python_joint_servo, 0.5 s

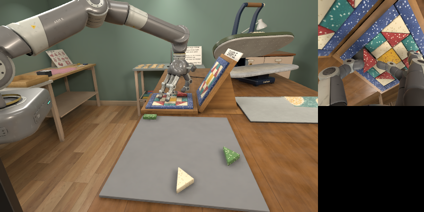R joints -36 61 -34 58 8 82 142, 732 250 49, -1 0 -100, -94 -35 1, 30, tips 0 -29 158, 30 106 171, 0 24 160, -30 103 173. Torso joints 791. Base. Camera 365 -609 340, 26 89 -36, 95 -30 -4
arm.servo_j([-0.632, 1.066, -0.592, 1.012, 0.135, 1.435, 2.473])
arm.gripper.move(0.030)
arm.move_thumb(0.000, -0.029, 0.158)
arm.move_index(0.030, 0.106, 0.171)
arm.move_middle(0.000, 0.024, 0.160)
arm.move_ring(-0.030, 0.103, 0.173)
torso.move(0.791)
base.move(0.000, 0.000, 0.000)

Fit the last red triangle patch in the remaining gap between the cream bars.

arm.servo_j([-0.632, 1.071, -0.593, 1.012, 0.140, 1.431, 2.482])
arm.gripper.move(0.016)
arm.move_thumb(0.000, -0.026, 0.157)
arm.move_index(0.030, 0.108, 0.169)
arm.move_middle(0.000, 0.021, 0.159)
arm.move_ring(-0.030, 0.106, 0.171)
